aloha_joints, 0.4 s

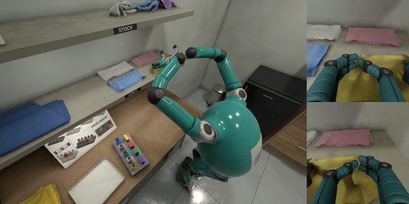R joints 146 53 -79 95 -110 83 -18, 620 -39 435, 84 3 -54, 4 -100 1, 0, tips 0 -8 143, 12 8 146, -12 8 145. L joints 143 59 -75 99 -112 88 -17, 613 90 435, 84 3 -54, 4 -100 1, 0, tips 0 7 143, 12 -8 145, -12 -8 145. Torso joints 394. Base. Camera -34 740 949, 50 -51 -70, -68 -73 5
[2.495, 1.033, -1.306, 1.736, -1.948, 1.537, -0.288, 0.00, 0.000, 0.007, 0.143, 0.012, -0.008, 0.145, -0.012, -0.008, 0.145, 2.552, 0.934, -1.381, 1.654, -1.920, 1.446, -0.307, 0.00, 0.000, -0.008, 0.143, 0.012, 0.008, 0.146, -0.012, 0.008, 0.145, 0.394, 0.000, 0.000, 0.000]

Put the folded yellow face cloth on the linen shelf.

[2.459, 1.014, -1.323, 1.689, -1.996, 1.488, -0.309, 0.00, 0.000, -0.007, 0.135, 0.012, 0.005, 0.139, -0.012, 0.004, 0.140, 2.513, 0.914, -1.396, 1.604, -1.965, 1.394, -0.324, 0.00, 0.000, 0.008, 0.135, 0.012, -0.004, 0.140, -0.012, -0.004, 0.139, 0.394, 0.000, 0.000, 0.000]
